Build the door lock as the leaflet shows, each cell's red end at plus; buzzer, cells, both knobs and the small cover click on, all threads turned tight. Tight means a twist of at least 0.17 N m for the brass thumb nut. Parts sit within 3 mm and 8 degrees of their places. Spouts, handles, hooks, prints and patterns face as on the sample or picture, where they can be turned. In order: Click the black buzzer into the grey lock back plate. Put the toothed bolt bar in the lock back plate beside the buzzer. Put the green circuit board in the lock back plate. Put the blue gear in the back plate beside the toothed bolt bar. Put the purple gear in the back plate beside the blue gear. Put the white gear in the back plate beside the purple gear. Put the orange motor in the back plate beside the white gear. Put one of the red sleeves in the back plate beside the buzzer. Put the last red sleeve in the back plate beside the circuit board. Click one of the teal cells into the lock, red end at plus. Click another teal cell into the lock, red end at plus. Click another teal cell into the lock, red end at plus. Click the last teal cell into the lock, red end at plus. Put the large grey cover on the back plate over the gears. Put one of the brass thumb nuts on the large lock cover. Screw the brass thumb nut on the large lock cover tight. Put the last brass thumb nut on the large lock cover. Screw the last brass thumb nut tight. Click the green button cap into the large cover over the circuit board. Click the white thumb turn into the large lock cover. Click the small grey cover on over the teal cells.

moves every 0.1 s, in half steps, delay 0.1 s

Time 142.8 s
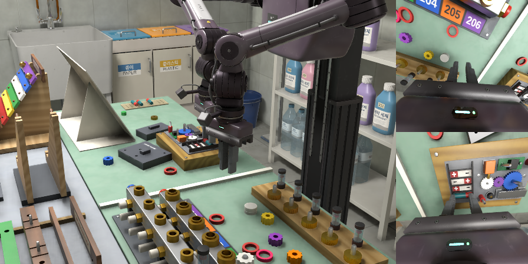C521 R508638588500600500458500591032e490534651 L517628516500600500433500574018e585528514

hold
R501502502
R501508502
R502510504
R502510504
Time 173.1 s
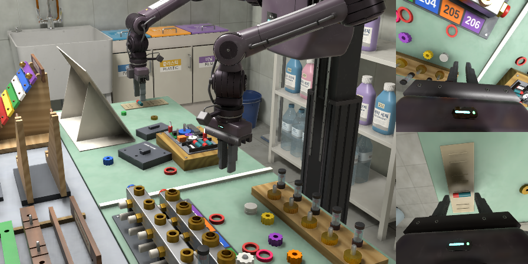C521 R442645713500600500542500409061e501540743 L517628517500600500433500574018e585528514

hold
hold
R501506502
R499512503
R499516503
R501514502
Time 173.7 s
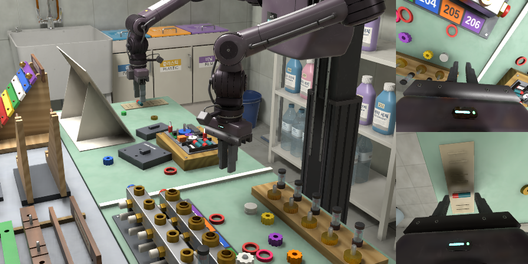C521 R442646713500600500543500410061e500540742 L517628517500600500433500574018e585528514

R503508501
hold
hold
R502498499500500500479
hold
hold
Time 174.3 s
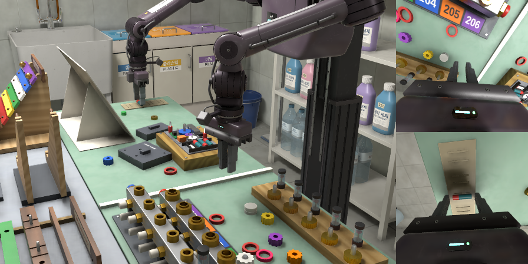C521 R441649713500600500542500409061e500541741 L517628517500600500433500574018e585528514

hold
hold
hold
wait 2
R503492501500500500490
R504480498500498500500
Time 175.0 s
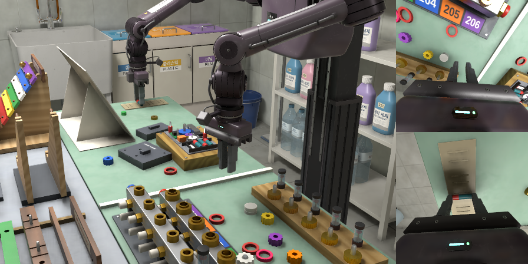C521 R441649713500600500542500409047e499541741 L517628517500600500433500574018e585528514

R508460485501490502500
R516442468500480500500
R528430438500460500500
R538428411500440500500
R544438397502428499500e480478476
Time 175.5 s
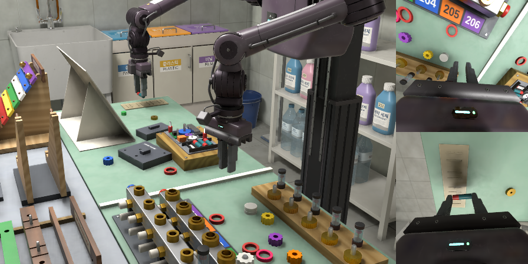C521 R445637705500600500558500418047e502538744 L517628517500600500433500574018e585528514

R548452391502424499500e468476464
R547472389500424500500e463482455
R547490389499424498500
R548496391499424498500
R550498390500424500500
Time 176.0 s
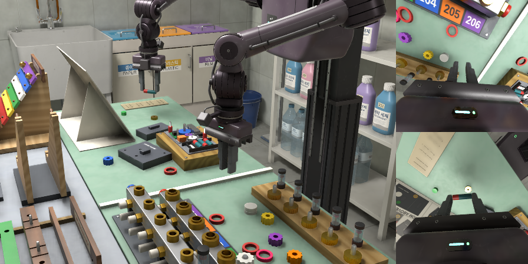C521 R457627676500600500597500476047e494533735 L517628517500600500433500574018e586529514

R550500390500424500500
R547498389497424499500
R547498389497424499500e464490404
R548500391500426500500e468488395
R546500392500426500500e477492389
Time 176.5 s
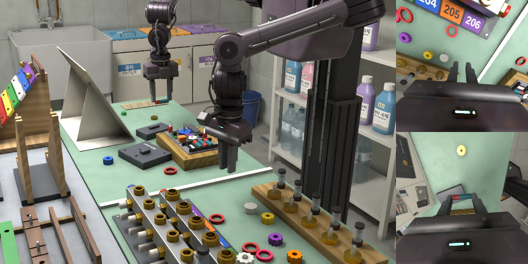C521 R470626645500600500588500548047e483531713 L517628517500600500433500574018e585528514

R546500392498424501500e486494391
R545496390498424501500e495494387
R547498394500424500500e503494390
R549498393500424500500e514494385
R546498392498424501500e524492387
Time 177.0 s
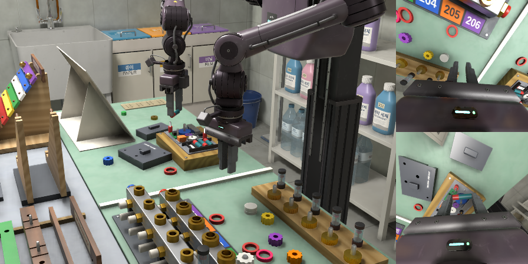C521 R482626614500600501533499594047e480529682 L517628516500600500433500574018e585528514

R545498393497424499500e534494389
R543500400498428501500e542494396
R537508419498442501500
R526520443500458500500
R515534471497476499500
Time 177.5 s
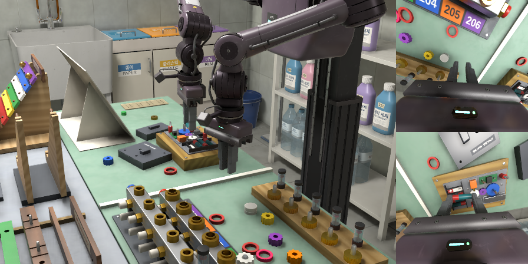C521 R494627586500600501467499595047e489527654 L517628516500600500433500574018e585528514

R506542493
R501530502
R500514504500500500500
hold
hold
